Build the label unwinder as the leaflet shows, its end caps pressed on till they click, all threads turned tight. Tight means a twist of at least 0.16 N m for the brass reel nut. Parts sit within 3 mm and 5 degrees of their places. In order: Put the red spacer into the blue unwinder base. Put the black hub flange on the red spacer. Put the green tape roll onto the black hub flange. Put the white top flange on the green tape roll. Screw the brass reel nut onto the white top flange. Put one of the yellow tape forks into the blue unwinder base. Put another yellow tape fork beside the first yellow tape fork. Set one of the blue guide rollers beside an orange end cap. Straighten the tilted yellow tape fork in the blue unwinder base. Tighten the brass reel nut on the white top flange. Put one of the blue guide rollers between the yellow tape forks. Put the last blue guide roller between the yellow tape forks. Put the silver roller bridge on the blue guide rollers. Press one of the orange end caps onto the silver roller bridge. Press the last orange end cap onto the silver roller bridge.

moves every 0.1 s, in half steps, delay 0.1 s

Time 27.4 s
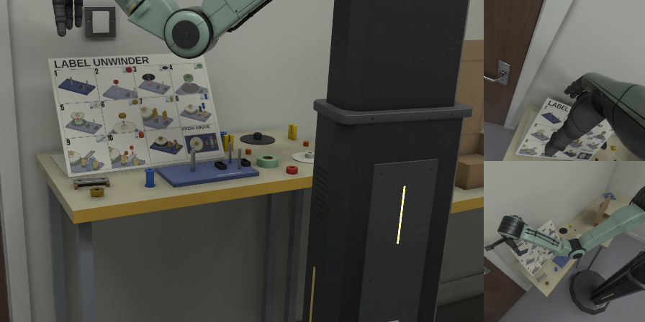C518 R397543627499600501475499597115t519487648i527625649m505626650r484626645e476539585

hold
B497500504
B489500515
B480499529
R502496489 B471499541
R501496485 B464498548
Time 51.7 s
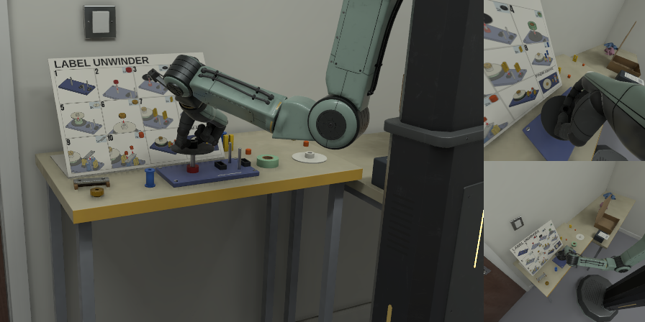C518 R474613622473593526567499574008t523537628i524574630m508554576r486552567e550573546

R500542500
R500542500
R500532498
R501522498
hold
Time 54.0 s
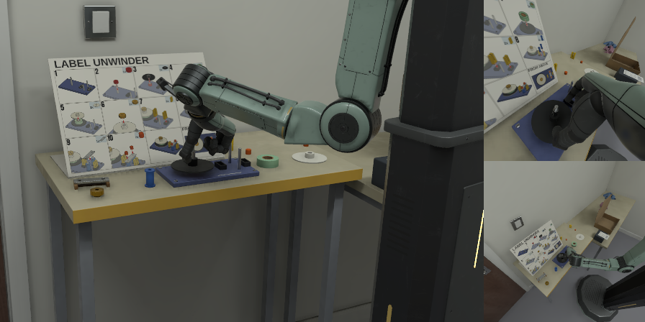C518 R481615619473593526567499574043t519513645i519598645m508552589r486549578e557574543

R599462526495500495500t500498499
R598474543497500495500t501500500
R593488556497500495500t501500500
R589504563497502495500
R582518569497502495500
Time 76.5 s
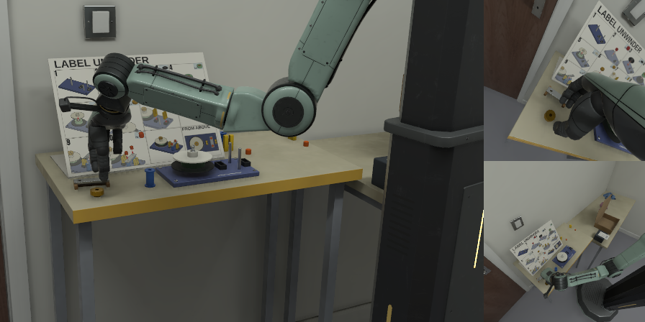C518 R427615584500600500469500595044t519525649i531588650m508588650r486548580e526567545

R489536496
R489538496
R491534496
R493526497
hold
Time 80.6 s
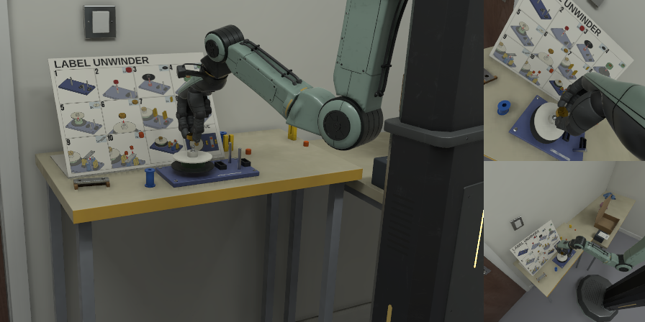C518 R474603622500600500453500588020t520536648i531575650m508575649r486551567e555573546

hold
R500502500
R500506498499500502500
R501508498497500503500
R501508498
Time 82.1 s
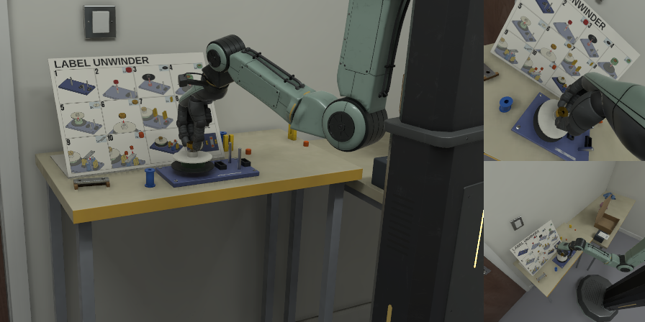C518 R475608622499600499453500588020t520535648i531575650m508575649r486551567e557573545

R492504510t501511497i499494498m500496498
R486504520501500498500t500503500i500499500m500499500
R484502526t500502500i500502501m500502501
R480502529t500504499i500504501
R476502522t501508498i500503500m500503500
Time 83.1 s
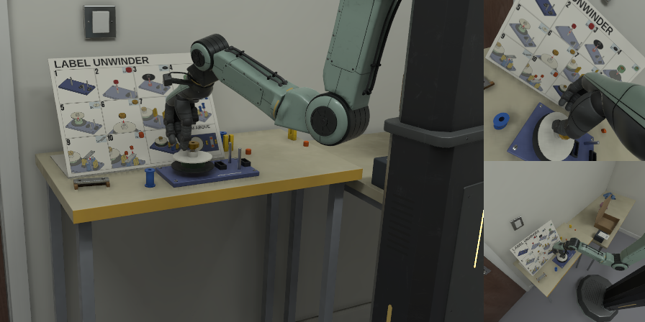C518 R466609627500600499453500588034t523528648i531582650m508582649r487550570e550573550

R514500523t496499500i500504500m500504501r500499507
R521500520t494497501r500499506
R528502514t493494501
R532502507t492491502r500500502
R531504499t493487502
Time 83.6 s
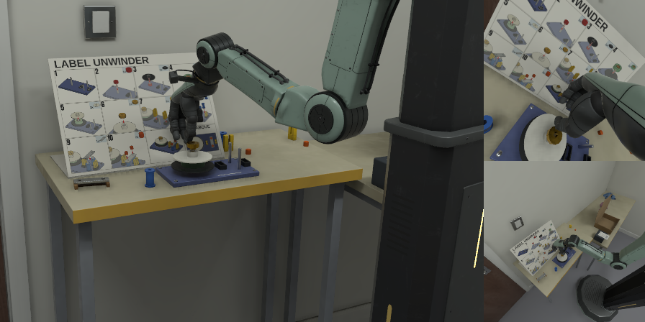C518 R470609633500600500454500589033t521535647i531588650m508588650r487548579e549572552

R524506488t495485502
R513504478t499485502
R502502475t503487501
R488502476t505492501
R479500480t508497501
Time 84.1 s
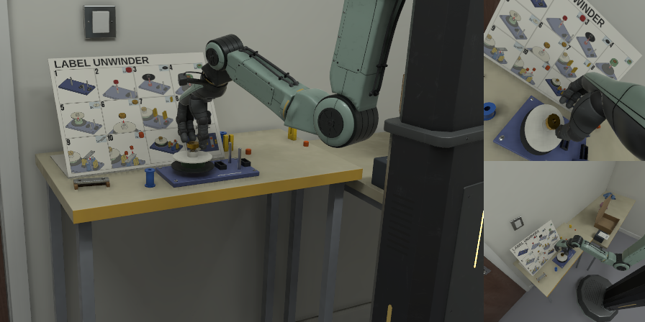C518 R474609629500600499453500588051t512517648i531588650m508588650r487548579e553573549

R472498486t509502501
R470498493t510507500
R472500503t508511500
R476500512t505514499
R488498519t501512499
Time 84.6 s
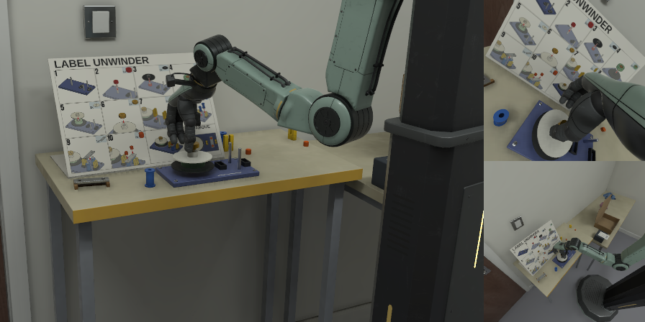C518 R467610626500600499453501588052t523517649i531588650m508588650r487548579e551573549

R499498523t498509499
R511500522t497506499
R521500520t494503500
R528502516t492499500
R531504509t490495501
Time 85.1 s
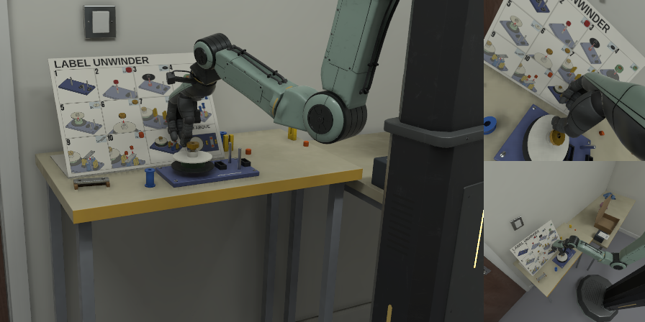C518 R468609632500600500454500589035t527533647i531588650m508588650r487548579e549572552

R530504497t490490501
R526504488t492487502
R515504478t496485502
R502504475t500486502
R488502476t503490501
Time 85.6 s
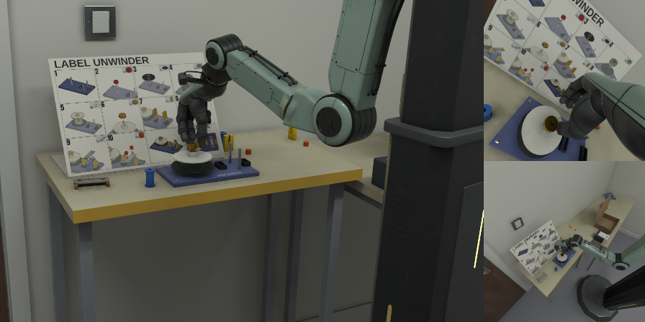C518 R474609631500600500453500588044t512525648i531588650m508588650r487548579e553573549

R478500478t506494501
R472500484t509499500
R469500489t512505500
R469500501t512510500
R476500512t508514500
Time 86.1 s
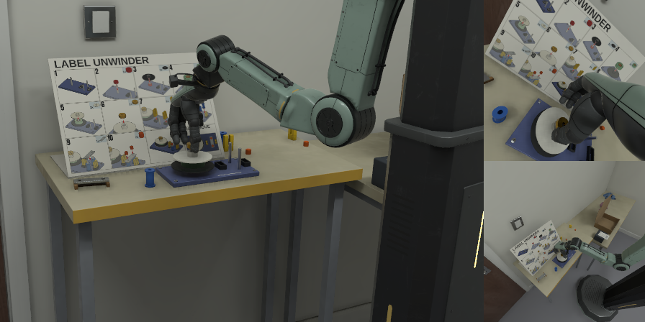C518 R469610626500600499453501588057t519511649i531588650m508588650r487548579e552573549

R488498519t503513499
R499498523t499510499
R511500522t497507499
R521500518t494503500
R528502514t492500500
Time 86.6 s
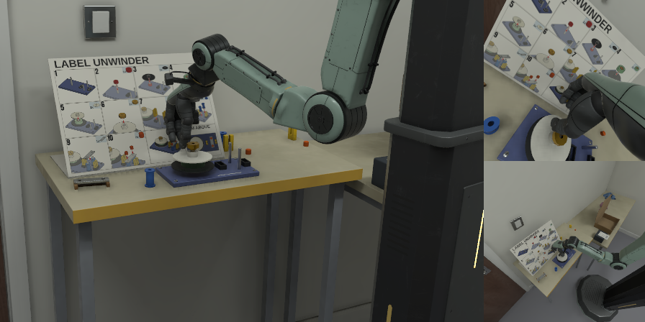C518 R467609631500600499454500589038t528530648i531588650m508588650r487548579e549572552

R531504509t490495501
R531504499t490491502
R526504488t492488502
R515504478t495486502
R502504473t499486501
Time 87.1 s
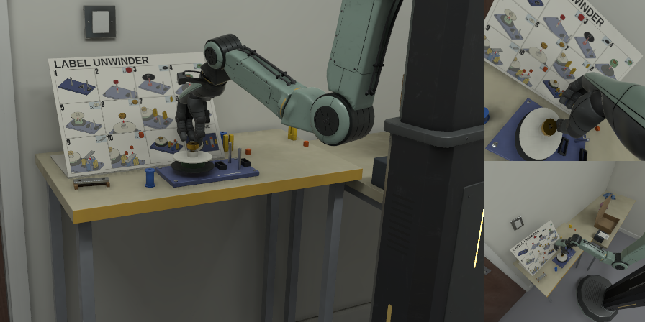C518 R474609632500600500454500589037t515531648i531588650m508588650r487548579e552573550

R490504474t503489501
R480502476t506492501
R471500482t510497501
R467500489t512503501
R469500501t512509500
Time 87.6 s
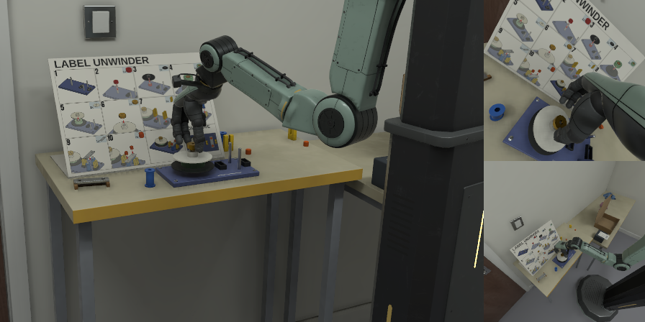C518 R470610626500600499453501588058t514510649i531588650m508588650r487548579e553573548

R476500512t508513500
R488498519t503513499
R499498521t499510499
R511500520t497507499
R521500520t494503500
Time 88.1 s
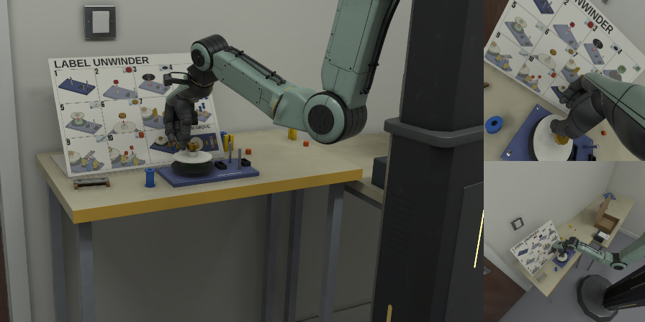C518 R466610630500600499453500588042t527526648i531588650m508588650r487548579e549572551

R528502514t492500500
R530504507t490496501
R530504497t489491501
R528504487t491488501
R515504478t495486501
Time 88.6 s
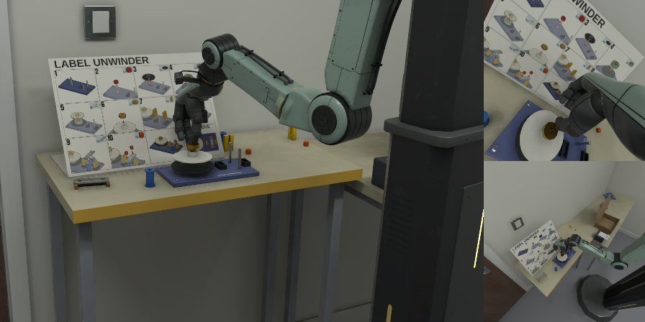C518 R473609633500600500454500589034t517534647i531588650m508588650r487548579e551573551

R502504475t499486502
R488504474t503490501
R480502476t506493501
R473500482t510498501
R467500489t512504501
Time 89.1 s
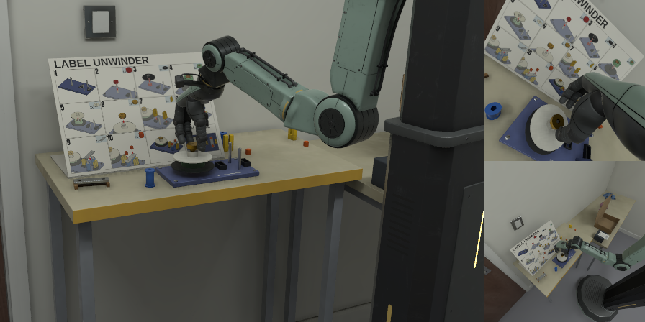C518 R472610627500600500453500588055t510514648i531588650m508588650r487548579e553573548

R469500501t512509501
R476500510t508514500
R486500510t503514499
Rt499511499
R502498500t498506499
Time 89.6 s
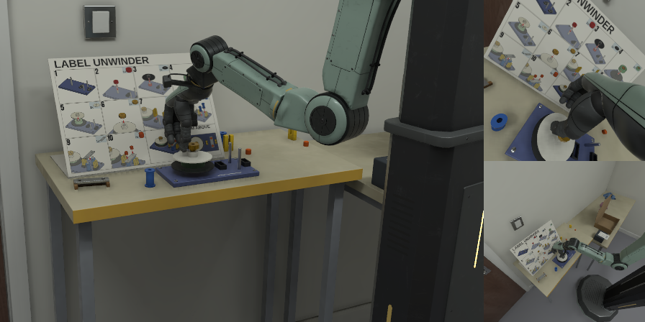C518 R466610628500600499453501588044t525524649i531588650m508588650r487548579e549572551

Rt496503500
Rt495500500
R502500510t494499500
R505502519t494498500
R512502524t493497500
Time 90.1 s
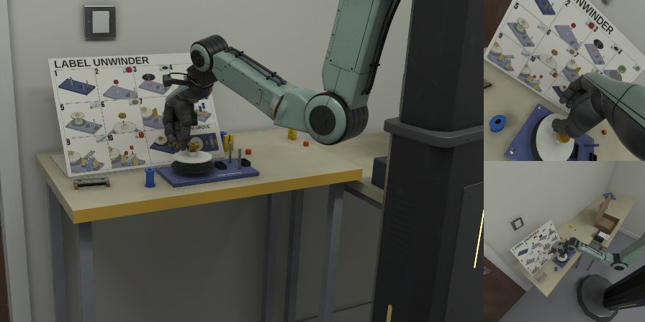C518 R466610629500600500454500589040t524528648i531588650m508588650r487548579e549572551

R522502522t492496500
R530502513t491494500
R534504506t490491500
R532506495t491488501
R525506486t494486501
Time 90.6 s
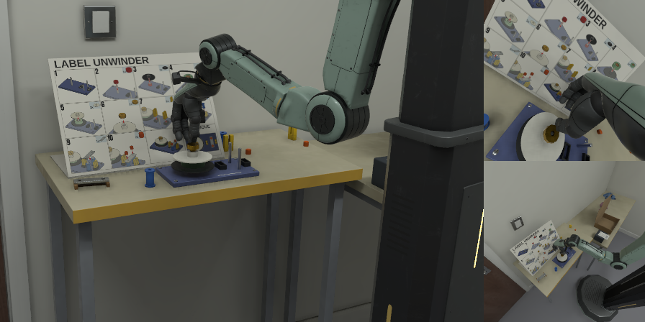C518 R471609633500600500454500589036t517532647i531588650m508588650r487548579e550572552

R513504478t499486502
R501502477t503490501
R489502478t505495501
R481500480t507500501
R474500486t509504501
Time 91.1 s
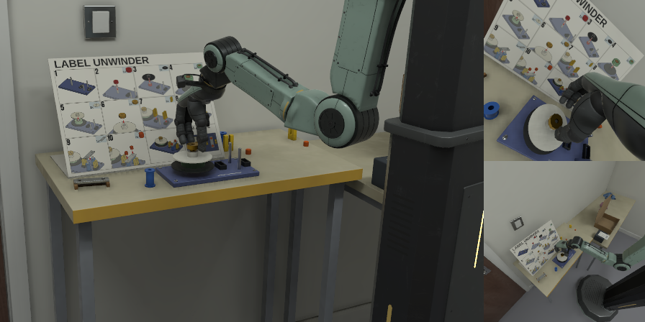C518 R473610628500600500453500588054t511514649i531588650m508588650r487548579e553573548

R467500491t510507500
R470498503t509511500
R476498512t506514499
R487500522t502514499
R500500525t499511499
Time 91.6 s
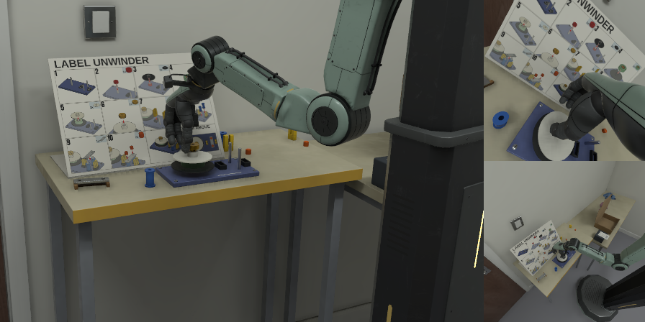C518 R466610627500600500453500588047t524521649i531588650m508588650r487548579e550573550

R511498522t497506499
R521500518t495502500
R528502514t493498500
R530504507t491494501
R530504497t491490501
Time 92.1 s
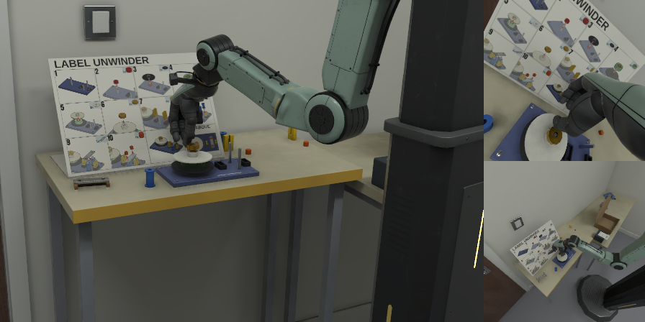C518 R469610633500600500454500589033t525535647i531588650m508588650r487548579e549572552

R526504488t492487502
R514504480t496485502
R502504475t499485502
R490504474t503488501
R483504473500498500500t507492501
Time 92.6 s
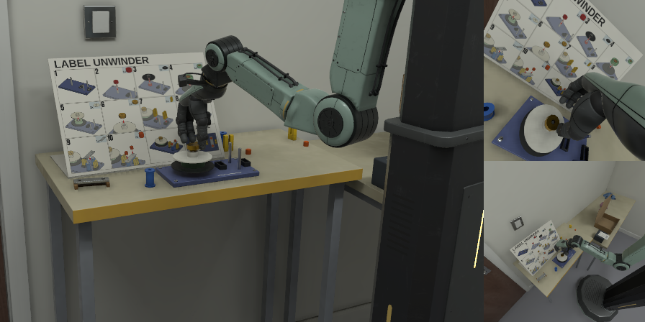C518 R474610630500600500453500588046t510522648i531588650m508588650r487548579e553573549

R490500474500488500500t511497501
R499500471500478500500t511503501
R509500475500474500500t507506500
R514502480500476500500t501507500
R510500489500486500500t499506499
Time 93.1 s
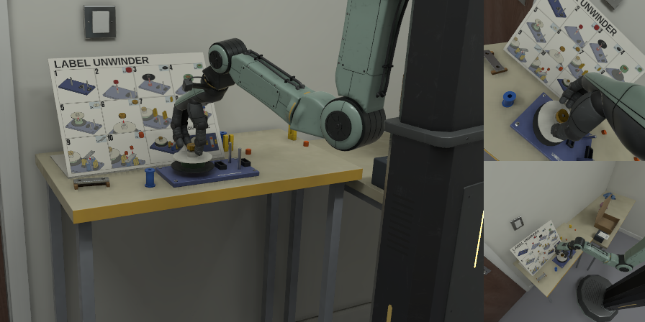C518 R473610623500600500439500579049t522519649i531588650m508588650r487548579e557573545

Rt498504499
hold
Rt499501500
Ri500499500m500498499
Rt500504500i500496500m500495499
